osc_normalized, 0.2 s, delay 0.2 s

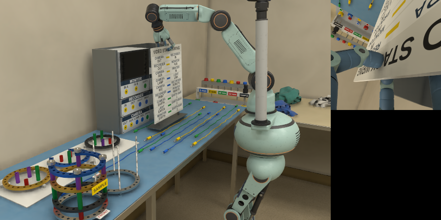R 516 76 441, -1 -59 -80, 100 0 -1, 1, tips 0 -11 132, 5 5 132, -5 5 132. Base. Camera -363 1648 606, 47 -84 -28, -87 -49 0

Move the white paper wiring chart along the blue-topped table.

[0.001, -0.121, 0.036, 0.000, 0.000, 0.000, 0.80, 0.000, 0.000, 0.000, 0.000, 0.000, 0.000, 0.000, 0.000, 0.000, 0.000, 0.000, 0.000]
